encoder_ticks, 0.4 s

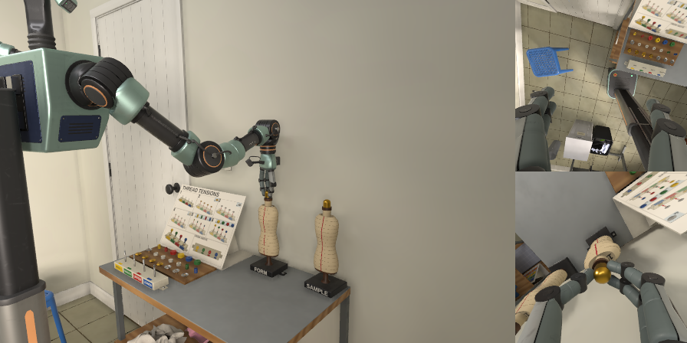R joints 40 21 68 17 -109 -57, 590 -407 305, 0 0 -100, 65 76 0, 16, tips 0 -17 145, 12 16 146, -12 15 146. L joints 13 120 139 -60 77 -48, 315 326 548, 0 0 -100, 0 -100 0, 126, tips 0 75 145, 12 -74 147, -12 -74 147. Torso joints 926. Base. Camera -498 -995 591, 85 50 -16, 50 -87 -2
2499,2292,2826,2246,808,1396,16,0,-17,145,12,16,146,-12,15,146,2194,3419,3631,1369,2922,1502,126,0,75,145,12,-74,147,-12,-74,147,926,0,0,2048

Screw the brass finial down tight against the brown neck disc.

2495,2291,2836,2249,801,2000,1,0,-9,142,12,9,144,-12,9,144,2198,3411,3632,1365,2928,1505,126,0,75,145,12,-74,147,-12,-74,147,926,0,0,2048
